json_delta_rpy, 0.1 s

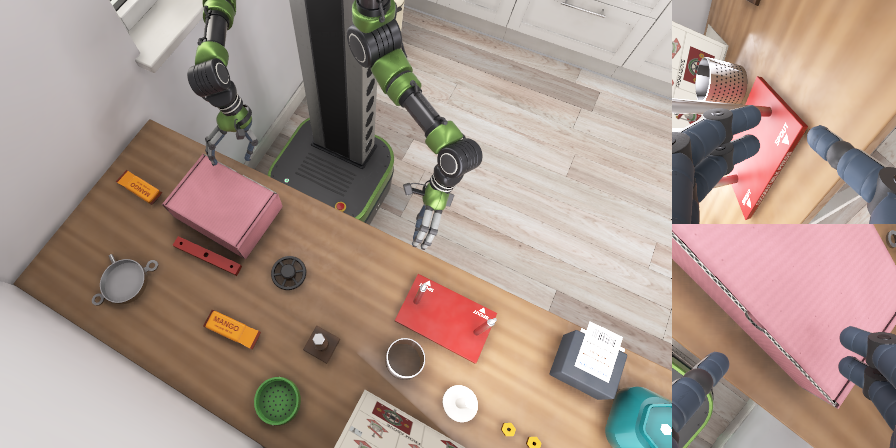R 419 -26 927, 53 -2 -85, 68 -59 44, 78, tips 0 -48 146, 12 47 147, -12 47 147. L 384 522 904, 80 7 -60, -54 -35 -77, 33, tips 0 25 146, 12 -24 147, -12 -24 147. Base. Camera 808 585 1965, -31 -23 -92, -49 87 -5

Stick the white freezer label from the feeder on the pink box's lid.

{"left": {"position": {"x": -11.5, "y": 23.2, "z": -2.4}, "rotation": {"roll": 2.8, "pitch": -1.1, "yaw": -2.7}}}
